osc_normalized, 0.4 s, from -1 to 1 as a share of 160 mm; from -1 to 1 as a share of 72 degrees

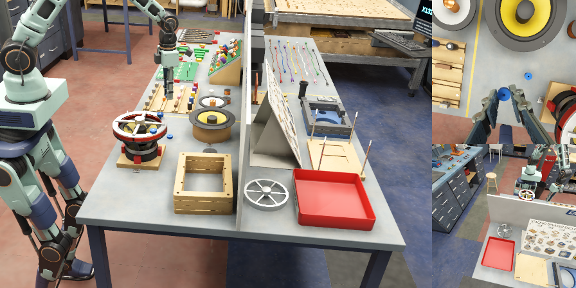R 487 213 164, -1 1 -100, 43 -90 -1, 23. Base. Camera 739 -1230 831, -3 85 -53, 100 6 4

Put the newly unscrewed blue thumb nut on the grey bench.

[0.085, 0.116, -0.416, -0.001, 0.006, -0.611, 0.73, 0.000, 0.000, 0.000]
